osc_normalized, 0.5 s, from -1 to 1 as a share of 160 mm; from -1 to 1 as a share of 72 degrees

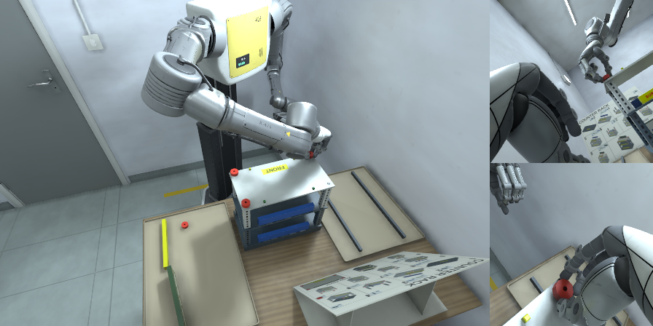R 535 -131 276, 0 1 -100, 11 99 1, 17, tips 16 33 132, 27 72 136, 5 60 133, -12 46 60. L 370 80 163, 74 -52 -42, -34 24 -91, 19, tips 12 -8 134, 22 -42 120, 5 -43 116, -11 -41 115. Base. Camera 825 -733 871, -50 50 -71, 72 70 -2

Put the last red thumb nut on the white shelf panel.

[-0.002, -0.002, 0.007, 0.000, 0.000, 0.000, 0.33, -0.009, -0.031, 0.006, -0.009, 0.011, -0.008, 0.013, 0.083, 0.014, 0.008, -0.020, 0.062, -0.002, 0.000, 0.001, 0.000, 0.000, 0.000, 0.64, 0.000, 0.000, 0.000, 0.000, 0.000, 0.000, 0.000, 0.000, 0.000, 0.000, 0.000, 0.000, 0.000, 0.000, 0.000]
